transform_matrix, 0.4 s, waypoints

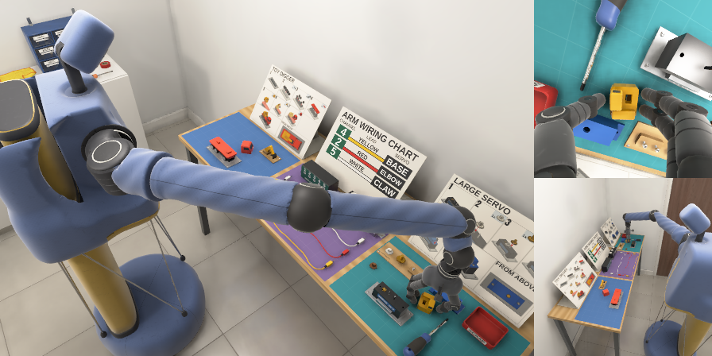R 796 -883 24, -2 2 -100, -47 88 3, 58, tips 0 -41 176, 15 39 178, -15 39 178. Base. Camera 48 -1158 1154, 36 63 -69, 87 -50 0
matrix: -0.883 -0.469 -0.017 0.796 -0.470 0.883 0.022 -0.883 0.004 0.027 -1.000 0.024; gripper: 0.058; thumb: 0.000 -0.041 0.176; index: 0.015 0.039 0.178; middle: -0.015 0.039 0.178
base: 0.000 0.000 0.000

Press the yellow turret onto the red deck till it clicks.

matrix: -0.883 -0.469 -0.016 0.796 -0.470 0.883 0.022 -0.883 0.004 0.027 -1.000 0.024; gripper: 0.044; thumb: 0.000 -0.033 0.177; index: 0.015 0.033 0.178; middle: -0.015 0.033 0.178
base: 0.000 0.000 -0.001
